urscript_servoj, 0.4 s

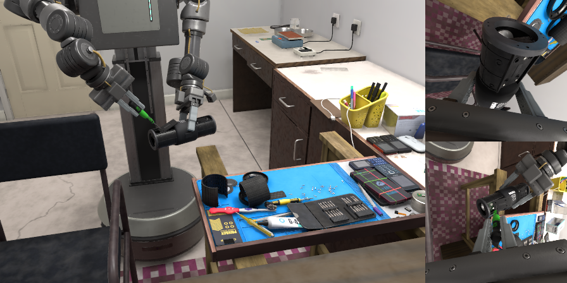R joints 99 4 -121 51 -39 57 -39, 634 4 225, -24 58 -78, -28 73 63, 16. L joints 16 -8 -16 114 49 -90 -109, 575 141 118, 63 -24 -74, 77 32 55, 69. Torso joints 694. Camera 1620 47 611, -88 15 -46, 18 98 -3
servoj([1.7254, 0.0617, -2.1144, 0.8959, -0.6768, 1.0004, -0.6860]) # right
rq_move(219) # right
servoj([0.2847, -0.1481, -0.2775, 1.9908, 0.8562, -1.5652, -1.8957]) # left
rq_move(95) # left
set_torso([0.694])

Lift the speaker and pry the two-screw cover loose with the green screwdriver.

servoj([1.7630, 0.0281, -2.1398, 0.9101, -0.7071, 0.9771, -0.6733]) # right
rq_move(255) # right
servoj([0.2825, -0.1540, -0.2712, 1.9975, 0.8560, -1.5656, -1.9021]) # left
rq_move(140) # left
